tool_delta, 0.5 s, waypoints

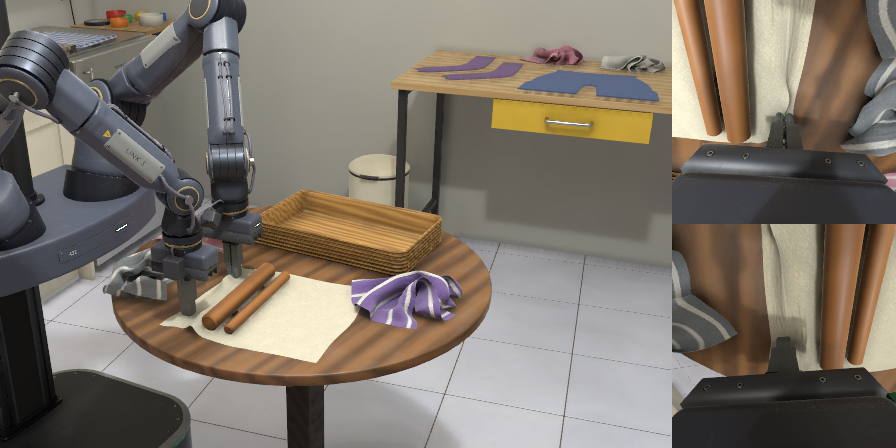R -265 717 1309, 0 100 0, 92 0 -39, 0. L -199 717 1459, 1 100 0, -92 1 39, 2. Camera 731, 0 39 92, 100 0 0

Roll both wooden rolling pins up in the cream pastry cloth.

R500503481500500501504 L500497480500500501499
